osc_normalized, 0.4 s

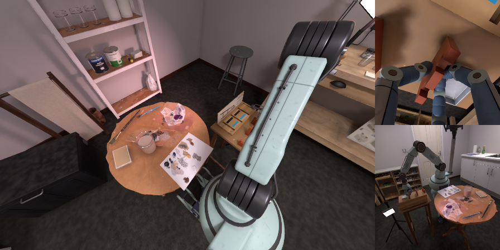R 33 -495 20, 0 0 -100, -11 -99 0, 6, tips 0 -15 145, 6 7 143, -5 7 142. Base. Head -45 55. Camera 31 159 665, 41 -40 -82, -71 -71 0

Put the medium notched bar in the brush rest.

[0.222, 0.090, 0.166, -0.090, 0.022, 0.044, 0.87, 0.000, 0.000, 0.000, 0.000, 0.000, 0.000, 0.000, 0.000, 0.000, 0.000, 0.000, 0.000, 0.000, 0.000]
